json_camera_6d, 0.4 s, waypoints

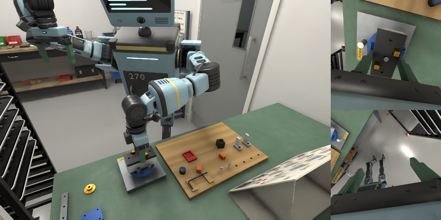R -427 -200 691, 0 85 53, -98 -10 17, 110. L -100 170 668, 1 85 53, 43 47 -77, 58. Base. Camera 603, 0 -85 -53
{"right": {"position": [-0.427, -0.200, 0.691], "rotation": [-0.192, 0.517, -0.834, -0.981, -0.097, 0.165], "gripper": 0.110}, "left": {"position": [-0.100, 0.170, 0.668], "rotation": [0.901, -0.235, 0.364, 0.433, 0.474, -0.767], "gripper": 0.058}, "base": [0.000, 0.000, 0.000]}

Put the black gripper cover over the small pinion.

{"right": {"position": [-0.427, -0.201, 0.692], "rotation": [-0.191, 0.519, -0.833, -0.982, -0.098, 0.164], "gripper": 0.110}, "left": {"position": [-0.099, 0.173, 0.670], "rotation": [0.901, -0.227, 0.370, 0.433, 0.480, -0.763], "gripper": 0.068}, "base": [-0.001, 0.000, 0.000]}
